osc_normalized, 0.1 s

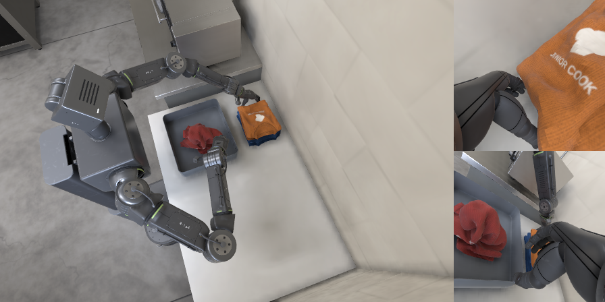R 401 -53 203, 7 12 -99, 48 87 14, 44, tips 13 11 104, 18 67 105, 3 68 105, -10 68 102, -23 69 92. L 672 191 33, 0 -14 -99, -100 2 0, 81, tips 12 11 103, 18 -90 104, 3 -90 106, -10 -90 103, -23 -86 87. Base. Camera 309 -500 1208, 11 38 -92, 92 -38 -5

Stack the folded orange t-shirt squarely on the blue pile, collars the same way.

[0.000, 0.000, 0.000, 0.000, 0.000, 0.000, -0.10, 0.000, 0.000, 0.000, 0.000, 0.000, 0.000, 0.000, 0.000, 0.000, 0.000, 0.000, 0.000, 0.000, 0.000, 0.000, 0.000, 0.000, 0.000, 0.000, 0.000, 0.000, -1.00, 0.000, 0.000, 0.000, 0.000, 0.000, 0.000, 0.000, 0.000, 0.000, 0.000, 0.000, 0.000, 0.000, 0.000, 0.000, 0.000, 0.000, 0.000]
